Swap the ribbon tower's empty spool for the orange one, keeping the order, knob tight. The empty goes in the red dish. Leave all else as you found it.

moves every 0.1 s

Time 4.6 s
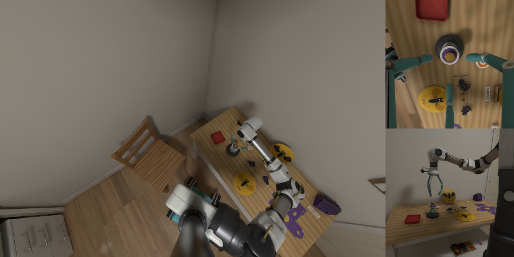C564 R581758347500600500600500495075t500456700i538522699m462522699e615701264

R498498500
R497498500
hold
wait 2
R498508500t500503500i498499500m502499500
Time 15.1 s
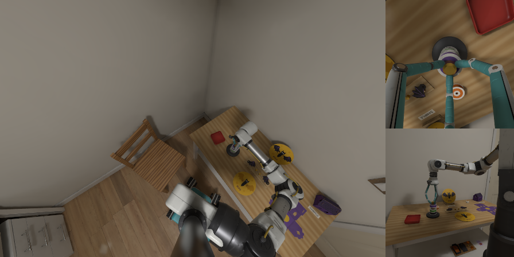C564 R581776347500600500545500589023t500482699i515509699m484509699e615703262

R499498499500437500500t500510497i487492495m512493496
R499498499500437500500
R499497499500437500500e509481504
R500498500500437500500
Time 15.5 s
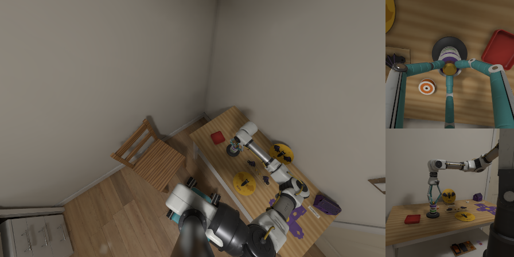C564 R581776347500600500468500595022t500483699i514510699m484509699e618697263

R500498500500437500500
R500497500500438500500
R499497500500438500500
R499498501500437500500e504483505
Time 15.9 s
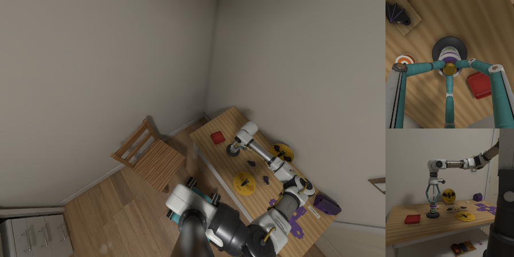C564 R581775347500600500411500545022t500483699i514510699m484509699e620691265

R499498501500437500500
R499497501500437499500t500509497i488491495
R499497501500437499500
R499498501500437500500
